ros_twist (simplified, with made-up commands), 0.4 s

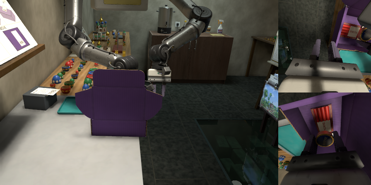R 569 -116 921, 0 0 -100, 95 -32 0, 48. L 561 33 960, 33 -11 -94, -32 -95 0, 26. Base. Camera 1389 -351 1340, -87 31 -38, 32 95 4

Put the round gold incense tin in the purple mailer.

right_twist: {linear: {x: 0.001, y: 0.000, z: -0.107}, angular: {x: 0.00, y: 0.00, z: 0.00}}
right_gripper: {position: 0.043}
left_twist: {linear: {x: 0.000, y: 0.000, z: 0.000}, angular: {x: 0.00, y: 0.00, z: 0.00}}
left_gripper: {position: 0.026}
cmd_vel: {linear: {x: 0.000, y: 0.000}, angular: {z: 0.000}}
